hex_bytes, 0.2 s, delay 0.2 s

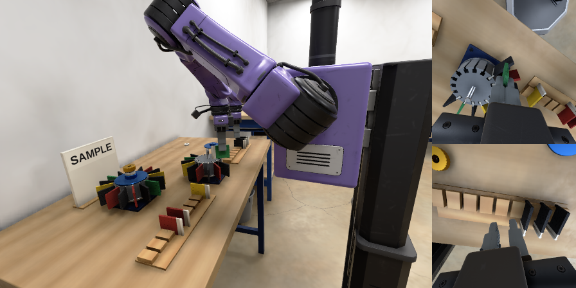R 89 283 1083, 0 100 -1, 2 1 100, 19. L 6 239 750, 0 100 -1, 3 -1 -100, 5. Base. Camera 1231, -2 29 96, 100 7 0

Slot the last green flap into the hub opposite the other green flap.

80B85C8087FF7FE890CC58117C083B8088008BCFFF800800800
